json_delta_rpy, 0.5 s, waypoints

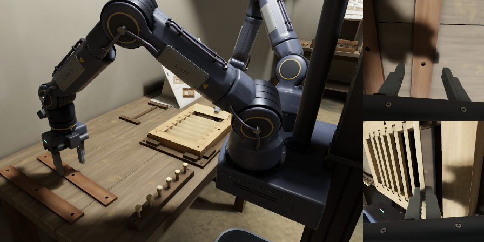R 325 -173 886, 0 70 -71, 0 -71 -70, 6. L 520 402 866, 0 0 -100, -6 -100 0, 60. Base. Camera -97 773 1338, 48 -76 -44, -84 -55 2

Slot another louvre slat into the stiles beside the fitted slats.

{"right": {"position": {"x": -0.4, "y": 8.7, "z": -8.9}, "grip": 0.00}, "left": {"position": {"x": -0.1, "y": -0.1, "z": 0.1}}, "base": {"forward": 0.0, "left": 0.1, "turn_left": 0.0}}
